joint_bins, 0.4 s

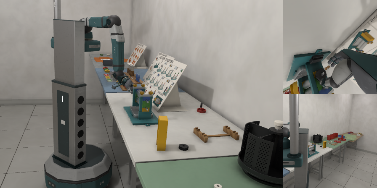R joints 98 77 98 -62 -115, -63 -613 933, -66 -75 -7, 66 -52 -55, 53, tips 15 13 124, 21 81 125, 4 81 125. Torso joints 849. Base. Camera -1385 -1588 1389, 79 56 -26, 59 -81 6

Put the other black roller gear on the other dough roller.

123 108 151 138 184 142 128 128 128 128 128 128 128 128 128 128 128 128 128
